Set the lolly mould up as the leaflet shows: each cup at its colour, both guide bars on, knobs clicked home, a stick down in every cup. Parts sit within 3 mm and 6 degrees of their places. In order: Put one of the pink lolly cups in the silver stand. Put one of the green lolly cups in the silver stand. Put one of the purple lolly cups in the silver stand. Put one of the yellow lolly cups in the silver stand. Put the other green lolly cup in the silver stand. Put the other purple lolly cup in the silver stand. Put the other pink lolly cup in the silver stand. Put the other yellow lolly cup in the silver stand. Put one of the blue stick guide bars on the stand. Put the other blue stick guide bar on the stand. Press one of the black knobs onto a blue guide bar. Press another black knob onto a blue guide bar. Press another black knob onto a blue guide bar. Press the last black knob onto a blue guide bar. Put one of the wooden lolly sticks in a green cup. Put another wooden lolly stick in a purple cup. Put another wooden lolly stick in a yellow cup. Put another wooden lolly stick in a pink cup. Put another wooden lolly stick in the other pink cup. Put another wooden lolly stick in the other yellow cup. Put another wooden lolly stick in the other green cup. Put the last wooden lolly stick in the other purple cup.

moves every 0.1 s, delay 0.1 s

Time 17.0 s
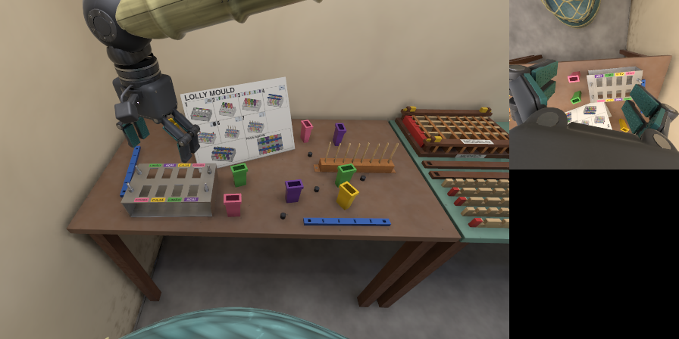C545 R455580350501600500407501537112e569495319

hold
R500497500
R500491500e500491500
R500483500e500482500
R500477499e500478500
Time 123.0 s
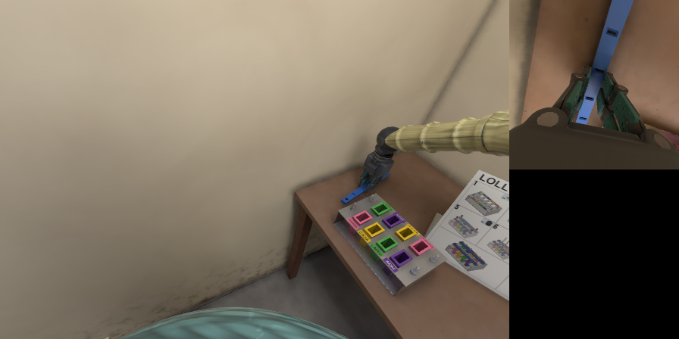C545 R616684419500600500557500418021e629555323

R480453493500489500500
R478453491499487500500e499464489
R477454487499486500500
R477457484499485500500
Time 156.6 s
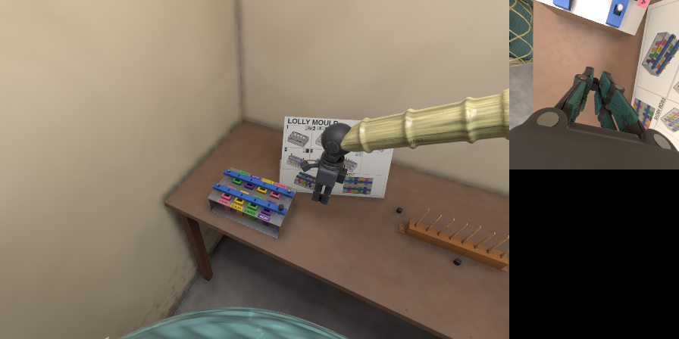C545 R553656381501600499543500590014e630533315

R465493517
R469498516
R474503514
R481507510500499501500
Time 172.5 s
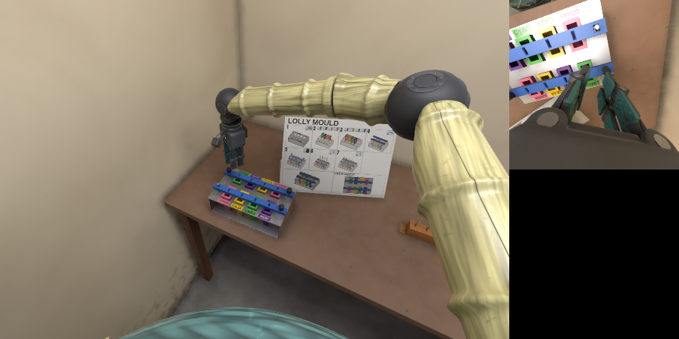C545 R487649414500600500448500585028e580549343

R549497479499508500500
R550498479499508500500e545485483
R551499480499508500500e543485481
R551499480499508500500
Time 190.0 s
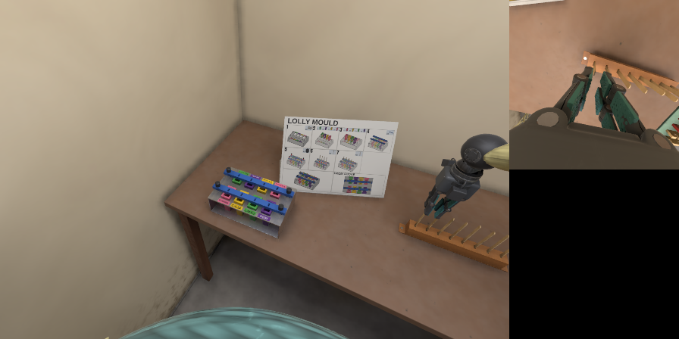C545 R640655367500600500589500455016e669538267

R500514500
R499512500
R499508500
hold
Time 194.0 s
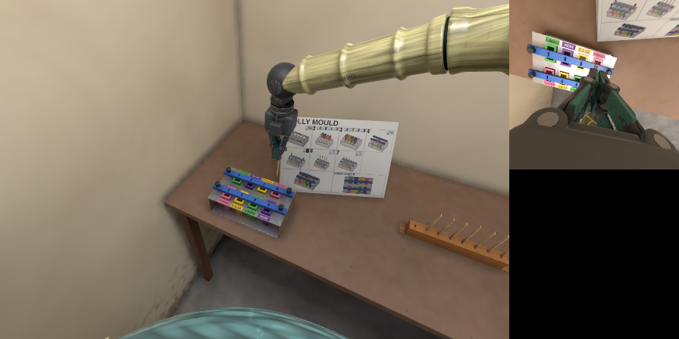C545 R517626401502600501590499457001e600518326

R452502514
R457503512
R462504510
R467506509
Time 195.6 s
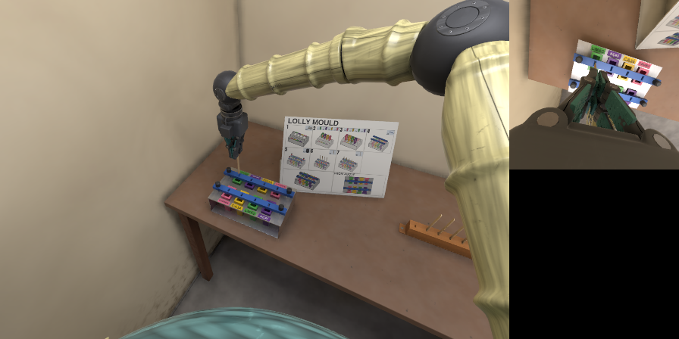C545 R485635411503600505591500458001e570528338

R500511501
R500513500
R500519500
R500526500
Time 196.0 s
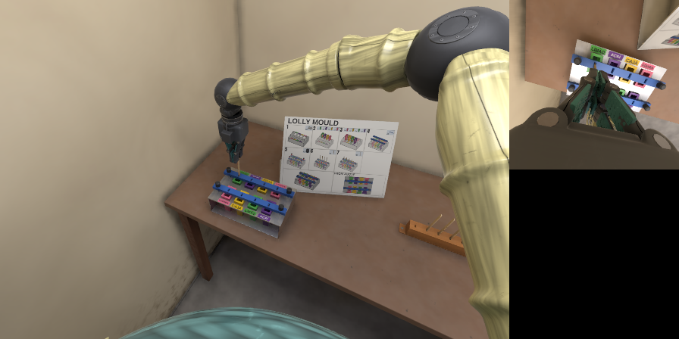C545 R485642411502600504591500458001e569532340

R500532500
R499534500
R499530499
R500525499
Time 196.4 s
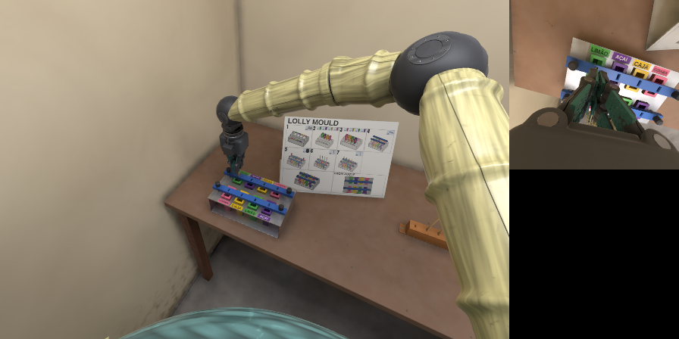C545 R485656411502600504591500458001e567540342

R501518500
R500513500
R500506500
hold
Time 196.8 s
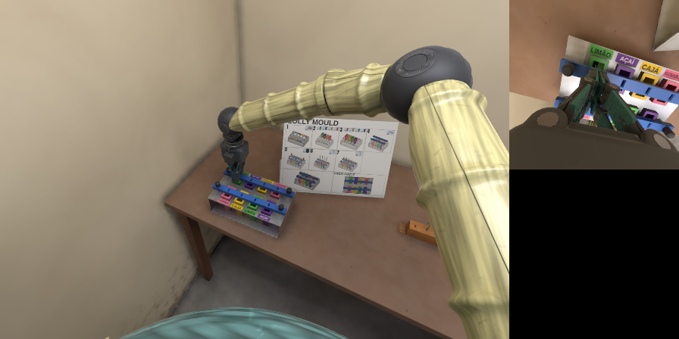C545 R485661411502600505591500458001e566543344

hold
hold
R500503500499500500510
R500503500500500500509
R500501500500500500500
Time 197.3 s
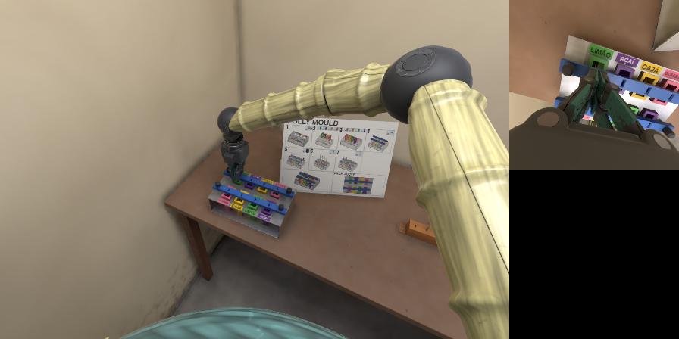C545 R485662411502600505591500458008e566544344

hold
R500493499
R500483500
R503473499
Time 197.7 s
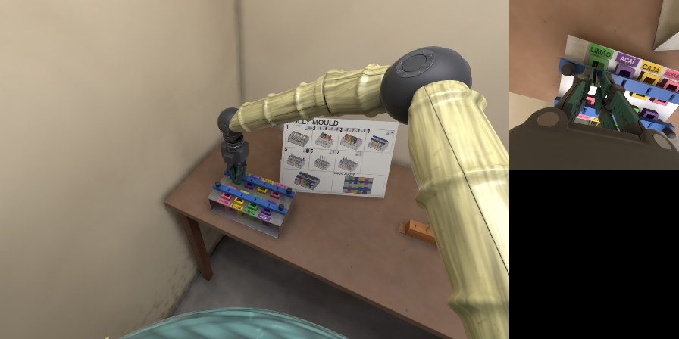C545 R485660410502600505591500458015e567542343

R507466497
R520469493
R536479489
R547489486499501500500
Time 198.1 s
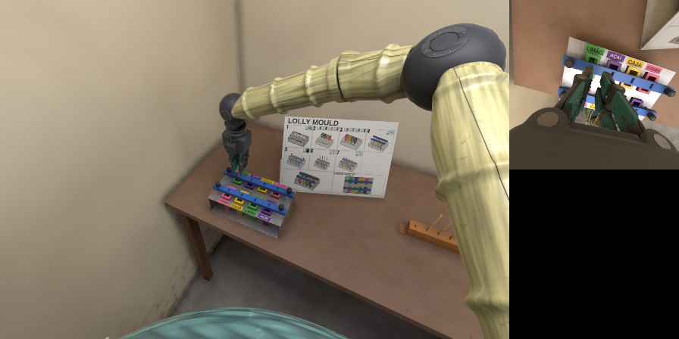C545 R490648409503600505591500458015e573535340

R551494485
R551497485499500500503e542488484
R551499485499500500500e541488482
R551500484e541491481
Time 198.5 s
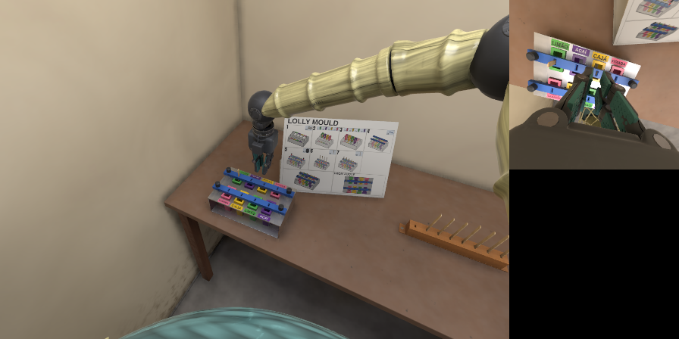C545 R511645403502600505590500457017e591528333

R552500484e541493480
R551500485499501500500e540494479
R551500485e538495478
R551500484499500500500e538496476
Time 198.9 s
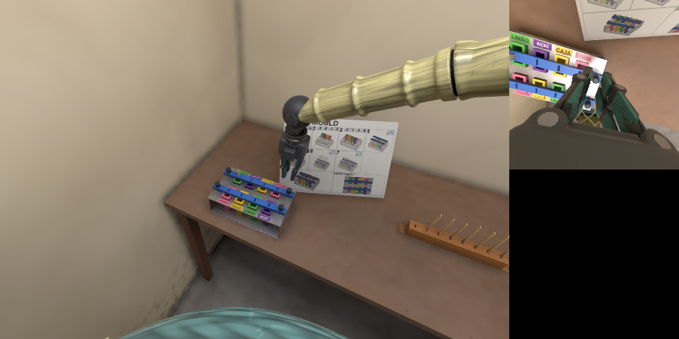C545 R537645395502600504590500456018e613524322

R551500484e537497475
R551500485499500500500e536498474
R550500485
R550500484499501500500
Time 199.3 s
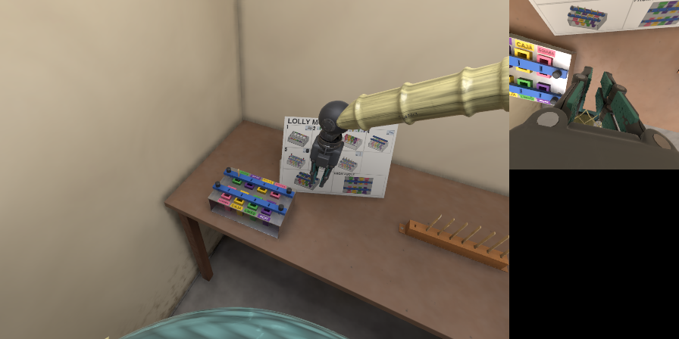C545 R557645389501600503590500456018e626522313

R550500484
R551500485499500500503
R551500485
R551501485
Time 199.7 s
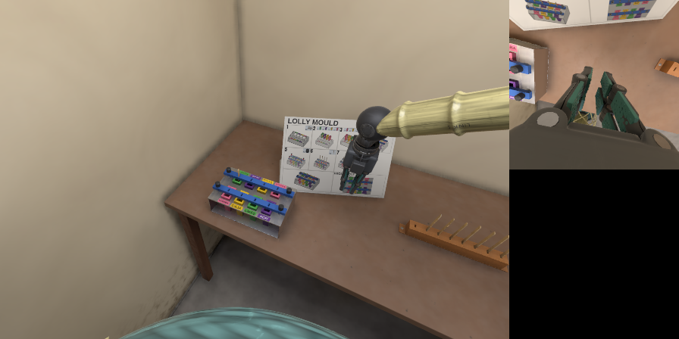C545 R582645382500600502590501456021e645523296

R550501484499501499500
R551500484
R550499485499500500500
R550500485
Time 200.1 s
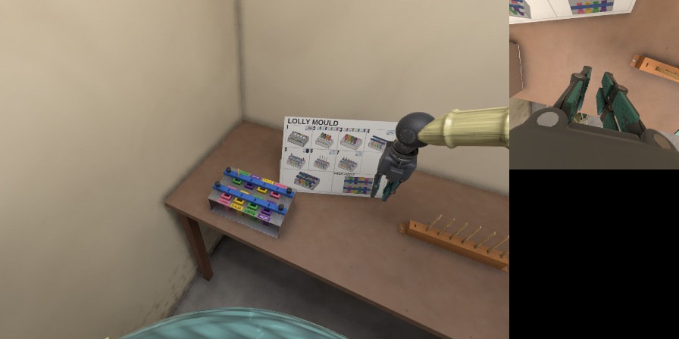C545 R602645375501600502589500455021e654525285

R551501484
R550502485499501500500
R549502485
R545504487
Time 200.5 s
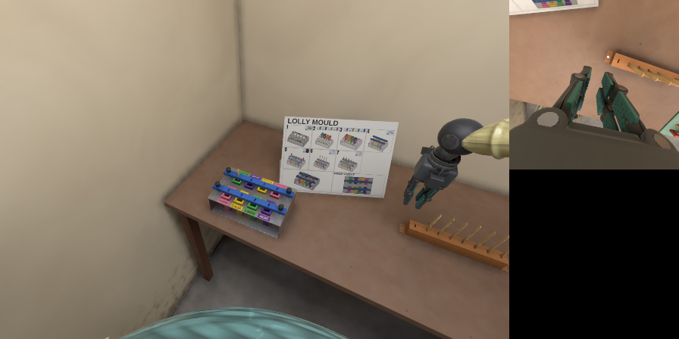C545 R627646368500600501589501455021e666529267

R539506488
R532508490
R524509493
R515510495
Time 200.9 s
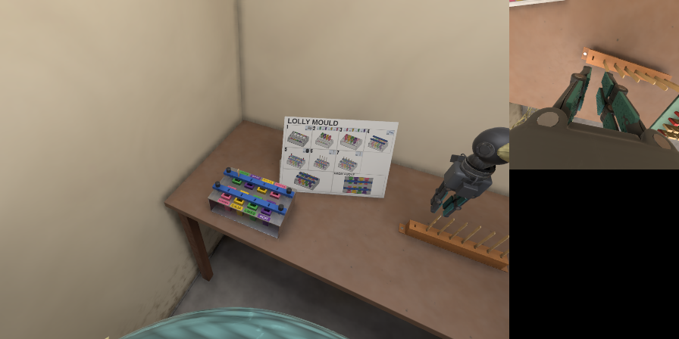C545 R643649363499600501589501455021e670533260

R508509498
R503506499
hold
hold
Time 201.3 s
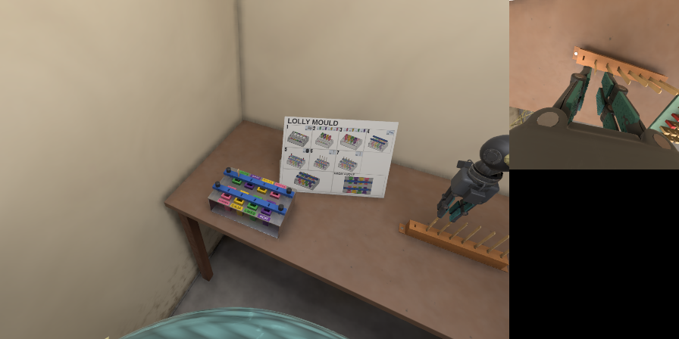C545 R647652362500600500589500455021e671535259

hold
hold
R496508498499501500496
R495516497499501500495
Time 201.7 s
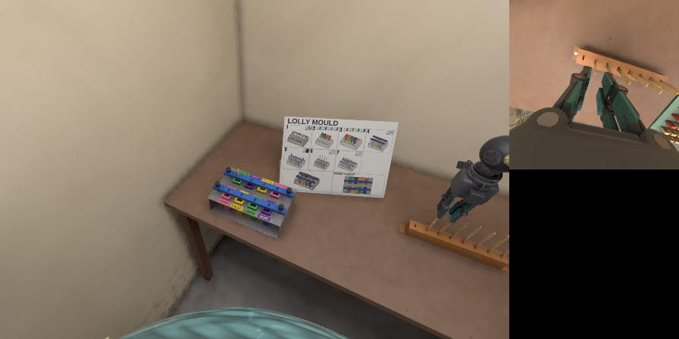C545 R646653362500600500589500454019e671535260

R496518498
R498515499
R499514499
R500513500
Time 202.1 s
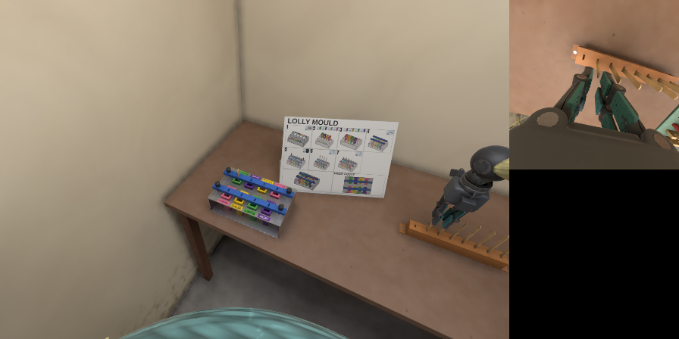C545 R646660361500600499589500454016e671537262

R500507500
hold
R499499500
R499499500501500500484
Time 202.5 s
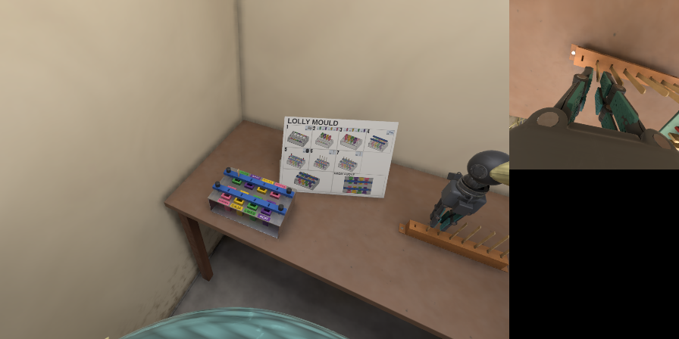C545 R646663361500600500589500454016e671539263

hold
hold
hold
hold
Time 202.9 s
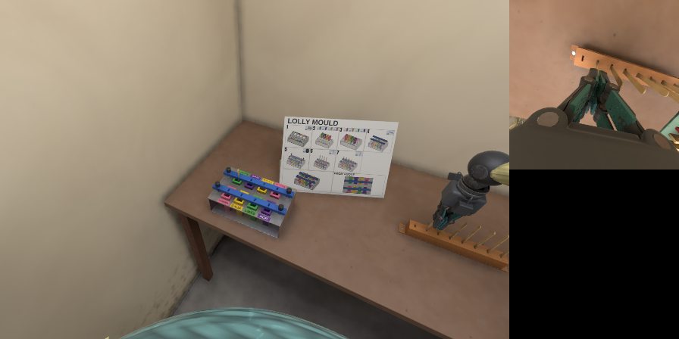C545 R646663361500600500589500454001e671539263

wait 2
R499493500
R499486500
R499477500
R498471499
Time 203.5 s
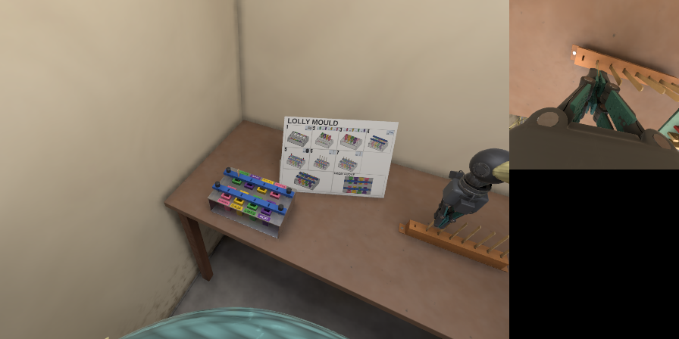C545 R646659361500600500589500454001e671536261

R496470500
R492473502
R478475507499500500500
R463477511
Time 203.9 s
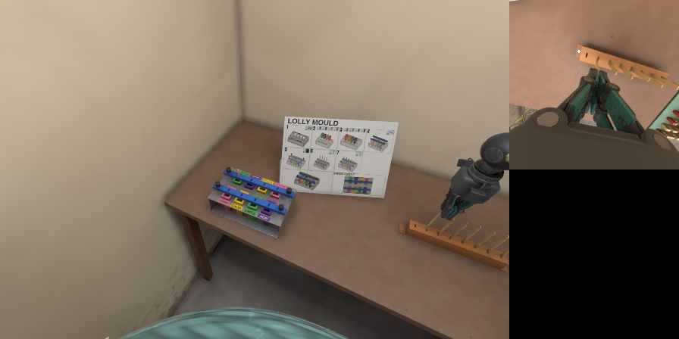C545 R643646361500600501589501454001e669530260

R453480514
R449484515
R449488515
R450490515500499501500
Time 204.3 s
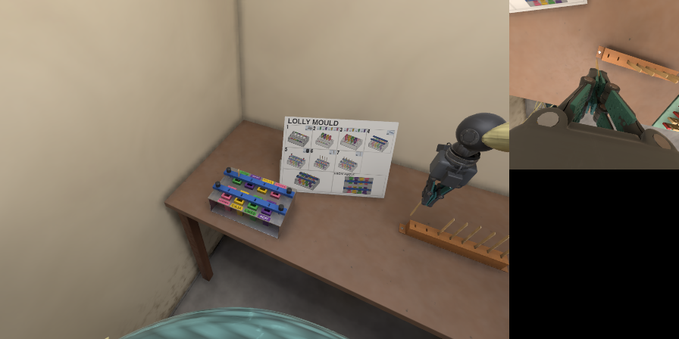C545 R623638367501600500589499454001e662523271

R449490515e480492529
R448490515e479493529
R448489516
R449489516500499500500
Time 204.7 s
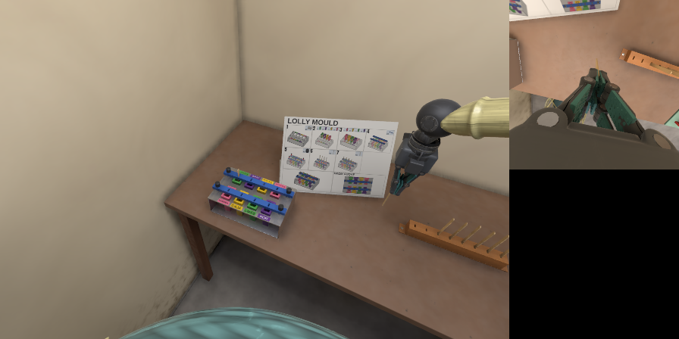C545 R600634374500600500589500455001e651519284

R450490515
R449490515
R449490515500500501500
R449490515
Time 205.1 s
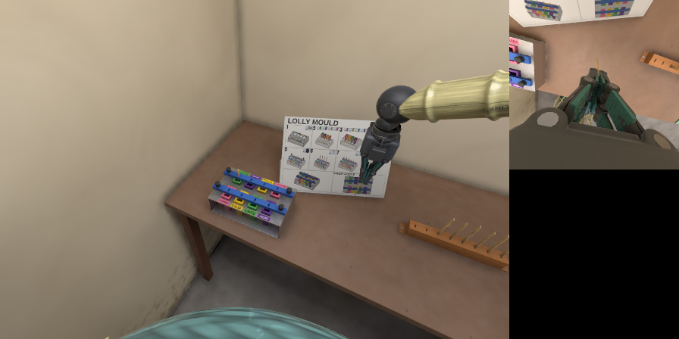C545 R581630380501600499589499455001e642515294

R449491515500499501500
R449491515
R449490515
R449490515500500500500
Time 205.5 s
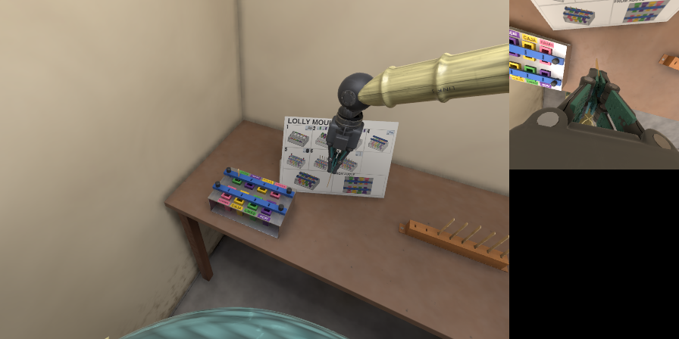C545 R558626387500600499590500456001e628513306

R448492515
R449494515500499501500
R449497515
R449502515
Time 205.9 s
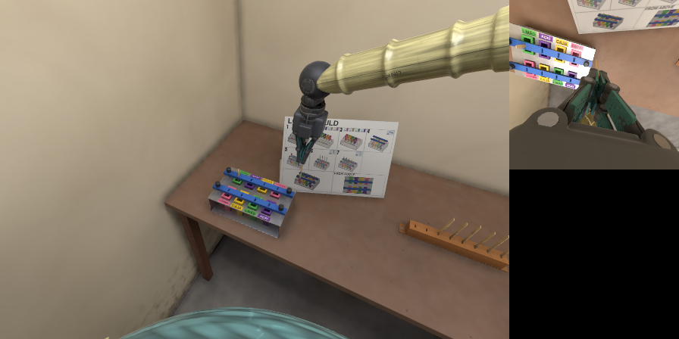C545 R533622394500600498590499457001e608513319

R450506514500500500500
R453508514
R459509513
R464511510500499501500
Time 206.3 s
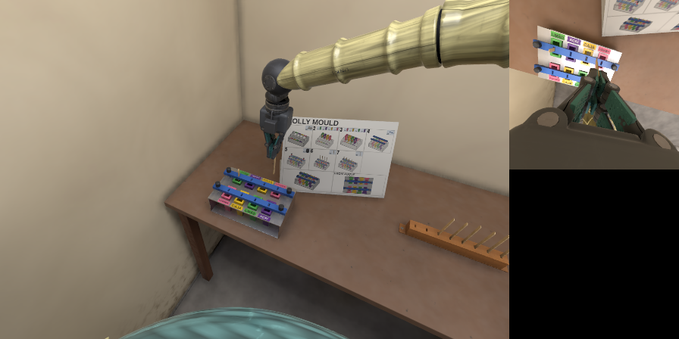C545 R514624400500600498590499457001e594516327

R470512508
R476512507
R482512505
R488512504
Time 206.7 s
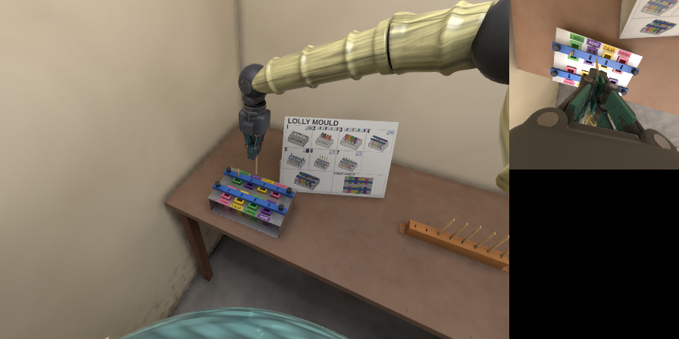C545 R499630404500600497591499458001e581523334

R495510502
R499507500
R500504500
hold
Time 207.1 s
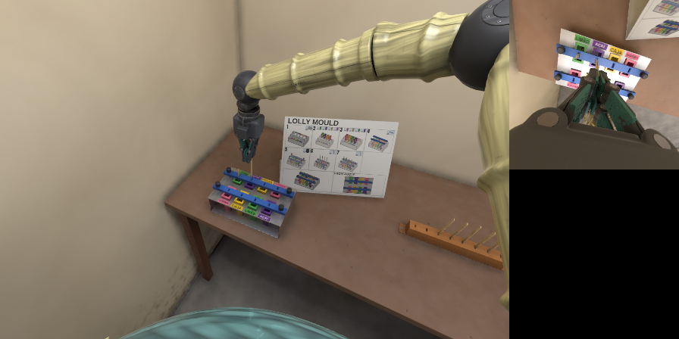C545 R496634405499600498591500458001e580525335

hold
hold
R500501498
R500503498499500500500
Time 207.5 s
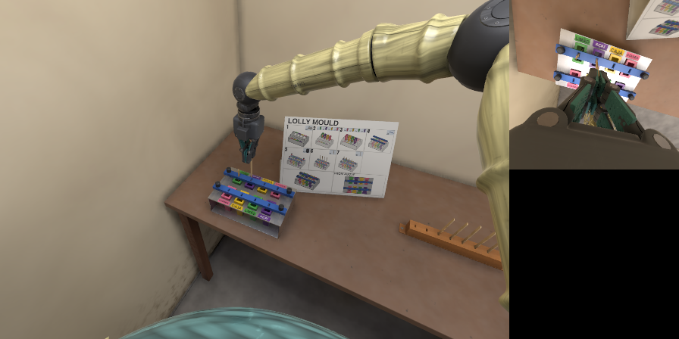C545 R496635405499600498591500458001e580525335

R500506499
R500509499
R500510500
R500511500
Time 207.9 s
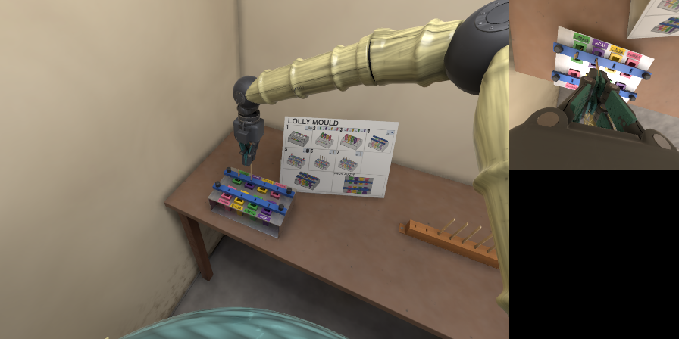C545 R497638404499600497591499458001e580527336

R500518500
R500526500
R499531500
R500532500
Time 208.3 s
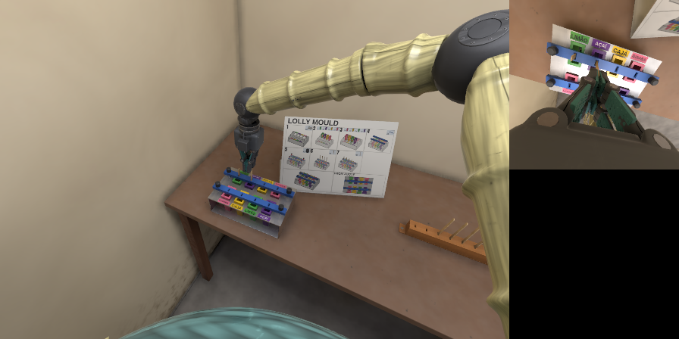C545 R496649404499600496591499458001e578533339

R500529500
R500523500
R500518499
R500513500
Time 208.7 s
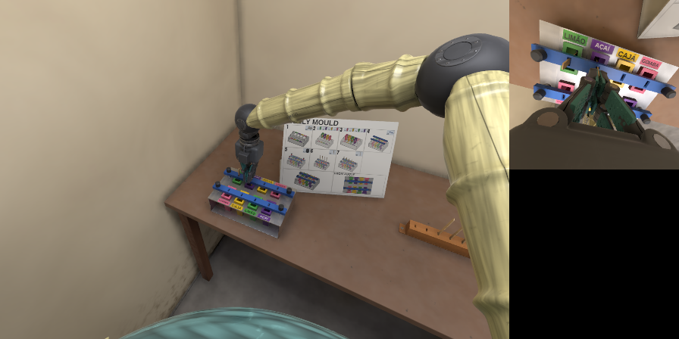C545 R496660404499600497591499458001e577540341

R500506500
R500502500
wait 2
R500501500500500499510
R500501500500500499509
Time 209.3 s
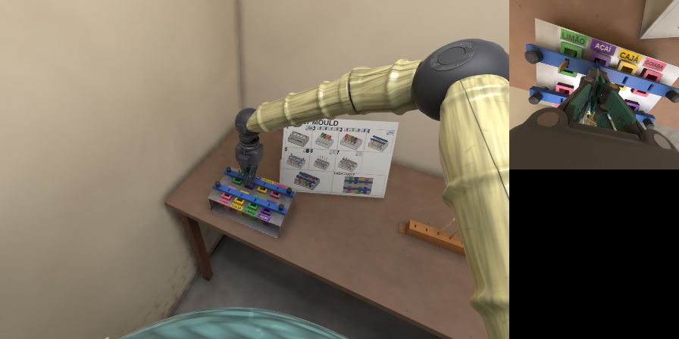C545 R496661405499600497591499458001e577541341

hold
hold
R500494499
R500483500
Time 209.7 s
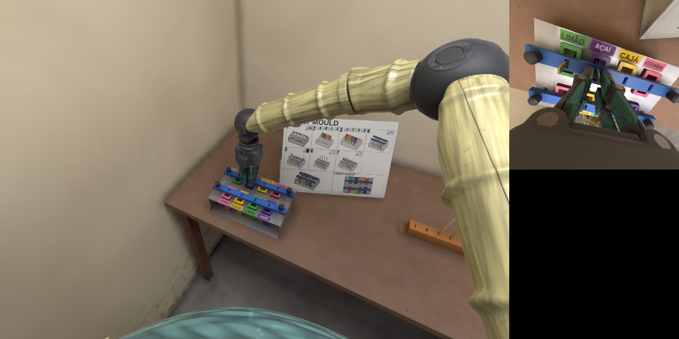C545 R496661405500600497591499458015e576540341

R503474499
R507468497
R519470494e519477488
R536479490e530479485
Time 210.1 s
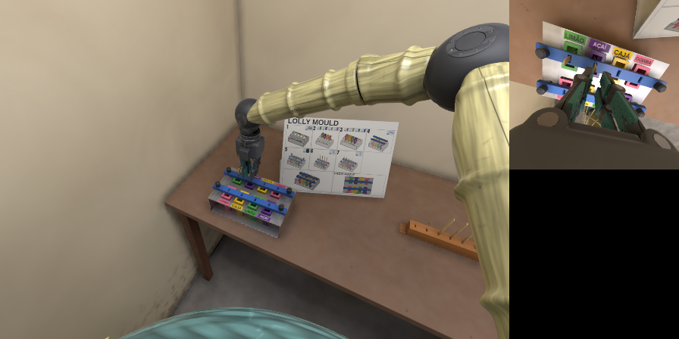C545 R498651404500600497591499458015e579534339

R546489487e538483483
R549494486
R549497485500500500503
R550499485500501500503
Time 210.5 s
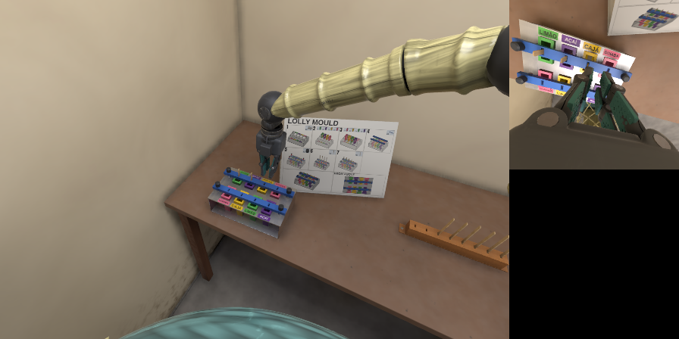C545 R516645399500600497591499458015e594526332

R551499485
R551500485
R550500486
R549500485
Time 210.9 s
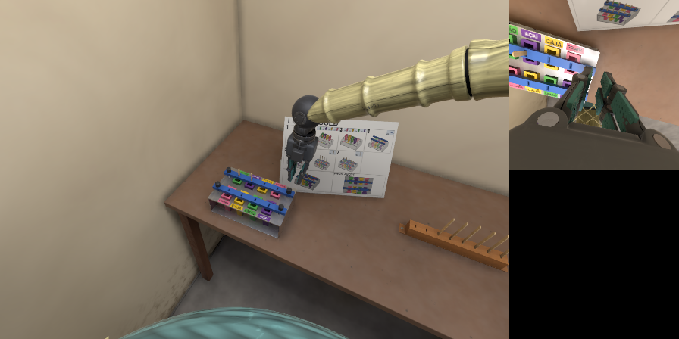C545 R542645391500600498590499457018e616522319

R549500485500500499500
R550500485
R550500485500501500500
R550500485
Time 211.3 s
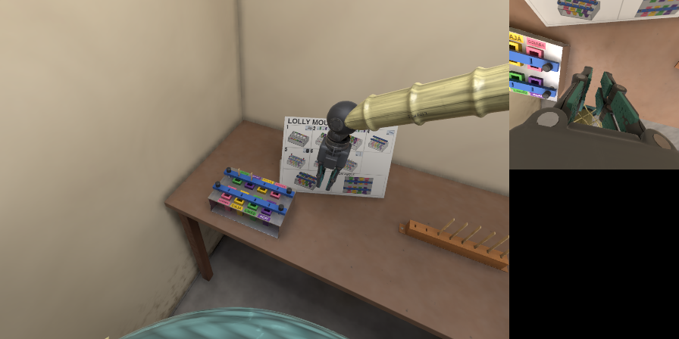C545 R561645386500600498590499457018e628521311

R550500486
R549500485500500499500
R549500485500500499503
R549500486500500499503
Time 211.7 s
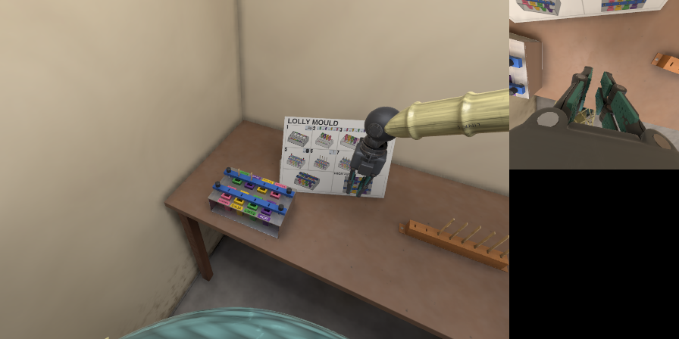C545 R586645378500600499590500456018e646522294

R550500485
R550500485500501500500
R550501485
R550500485
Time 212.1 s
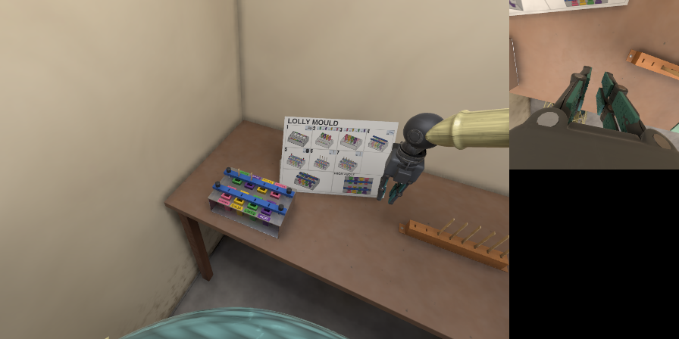C545 R608645372499600499589500455021e657524279

R549500486500500499500
R549501486
R549502485
R548502486501501499500
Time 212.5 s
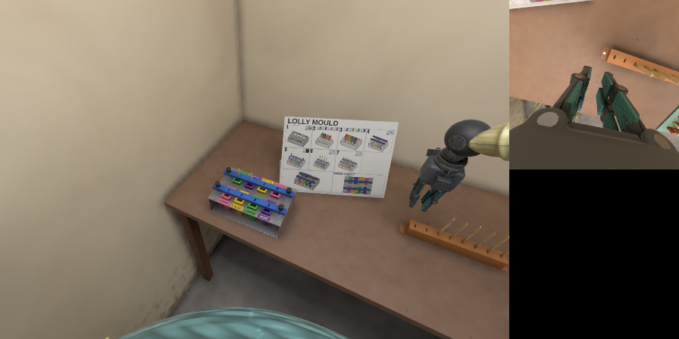C545 R628645366500600499589500455021e664527269

R544504487
R538506488
R530508491
R523510493
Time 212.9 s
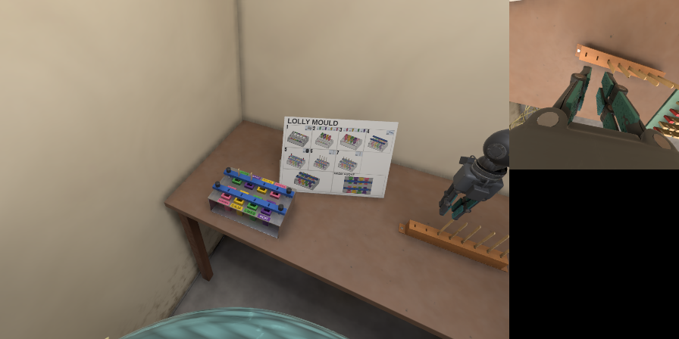C545 R649648360500600500589500455021e671532256

R515510496
R507508498
R501505499
R499502500
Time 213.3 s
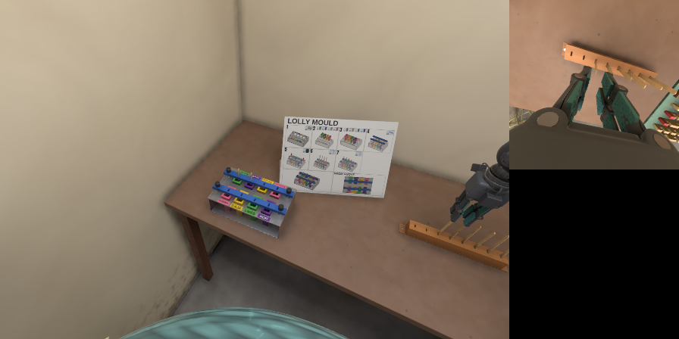C545 R655652358500600500589500455021e672534255

hold
hold
R497508498500500500496
R495516496500501500495
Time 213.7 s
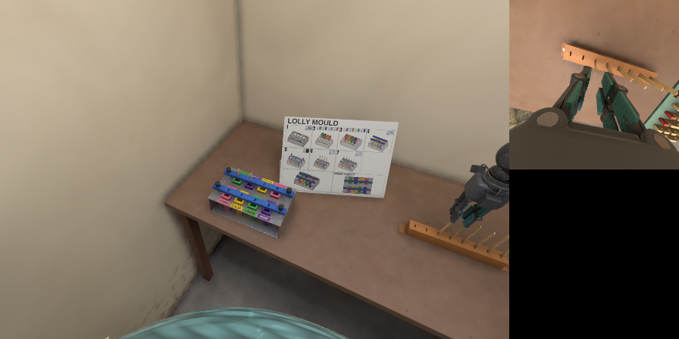C545 R655652358500600500589500455021e672534255

R496519497
R499517499
R500515499
R499513499
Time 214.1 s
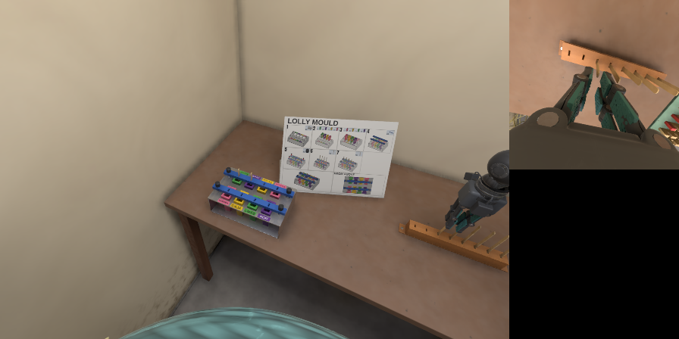C545 R654661357500600500589500454016e672538258

R499507500
hold
hold
R499500500500500500484
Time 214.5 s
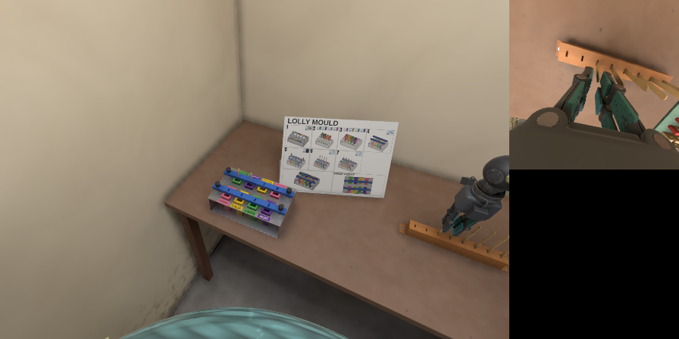C545 R654663357500600500589500454016e672538258

hold
hold
R500499500
hold
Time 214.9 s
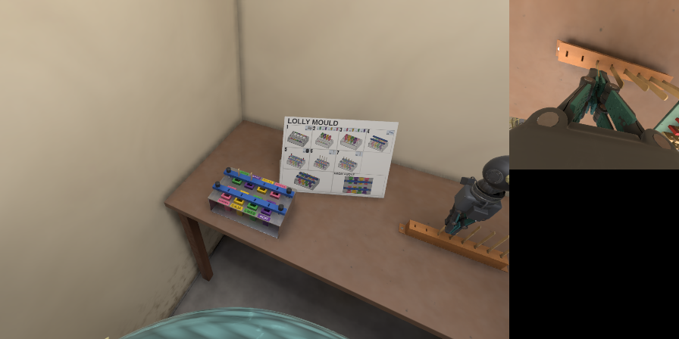C545 R654663357500600500589500454001e673538259

hold
hold
R499493500
R499486499
R499477499
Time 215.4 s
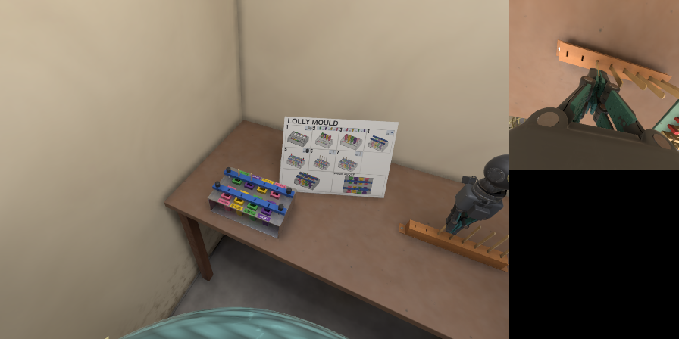C545 R653661357500600500589500454001e672537257

R498471499
R497471500
R493473502
R479475507
